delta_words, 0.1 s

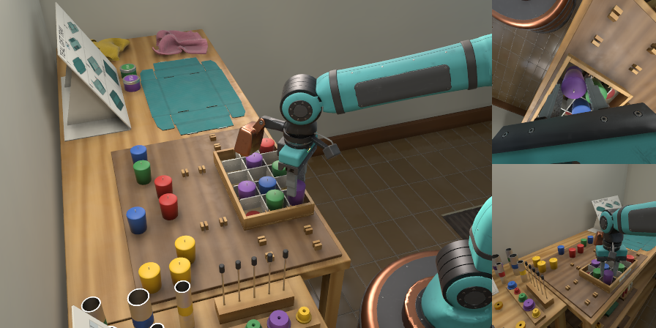R 107 744 910, 0 100 0, -46 0 -89, 42. Camera 827, -1 60 80, 100 1 0

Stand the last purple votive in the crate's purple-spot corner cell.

R down 16 near 1 close 3
